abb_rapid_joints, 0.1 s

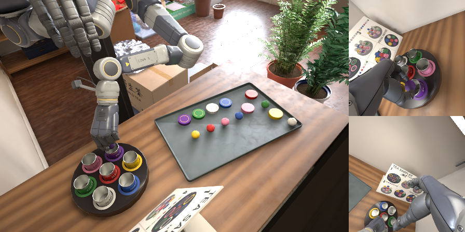R joints -41 102 29 68 -59 -116 -14, 532 -70 469, 0 0 -100, 100 0 0, 96, tips 15 -12 123, 21 106 124, 4 106 125, -13 107 122, -28 104 102. L joints 6 65 -80 91 38 -71 45, 464 -123 90, 3 -2 -100, -78 62 -4, 15, tips 15 -24 124, 15 -64 125, 7 -45 63, -10 -42 56, -22 -42 51. Torso joints 565. Base. Camera 934 -98 624, -62 29 -73, 49 87 -8
T_ROB_R: MoveAbsJ [-41.4,102.5,28.7,68.1,-59.0,-115.8,-13.5], vmax, fine, tool0;
T_ROB_R: g_MoveTo 96.0;
T_ROB_R: Set_thumb [14.9,-12.0,123.1];
T_ROB_R: Set_index [21.1,105.6,124.2];
T_ROB_R: Set_middle [3.9,106.3,125.3];
T_ROB_R: Set_ring [-12.5,106.7,121.6];
T_ROB_R: Set_little [-28.1,104.4,102.2];
T_ROB_L: MoveAbsJ [5.8,65.0,-80.0,91.3,37.6,-70.9,44.9], vmax, fine, tool0;
T_ROB_L: g_MoveTo 14.9;
T_ROB_L: Set_thumb [15.3,-24.4,124.0];
T_ROB_L: Set_index [15.1,-63.8,125.0];
T_ROB_L: Set_middle [6.9,-44.8,62.9];
T_ROB_L: Set_ring [-10.3,-41.9,55.9];
T_ROB_L: Set_little [-21.9,-41.8,50.7];
Set_torso [565.0];
Set_base [0.0,0.0,0.0];

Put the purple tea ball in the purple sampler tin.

T_ROB_L: MoveAbsJ [5.8,64.8,-80.1,91.2,37.5,-70.7,44.9], vmax, fine, tool0;
T_ROB_L: g_MoveTo 0.4;
T_ROB_L: Set_thumb [16.1,-35.2,121.6];
T_ROB_L: Set_index [17.1,-52.6,121.8];
T_ROB_L: Set_middle [6.9,-44.9,62.8];
T_ROB_L: Set_ring [-10.5,-42.1,55.7];
T_ROB_L: Set_little [-21.5,-41.8,50.5];
Set_base [-0.1,-0.1,0.0];
